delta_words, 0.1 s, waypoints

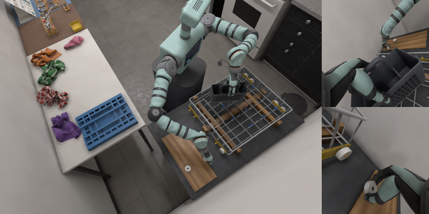R 178 1180 211, -4 100 2, 50 3 -86, 31, tips 13 16 104, 20 59 105, 6 60 105. L 319 946 574, 0 100 0, -2 0 100, 72, tips 13 3 105, 20 -84 106, 6 -81 105. Base. Camera 2101, -9 89 44, 100 10 0

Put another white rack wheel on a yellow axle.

R right 5 away 12 tipaway 8 cw 1 tipright 11 close 14t501512498i499494499m500494498 L up 1 away 1 tipaway 0 close 14t501483501i499505501m500508500 B500500500
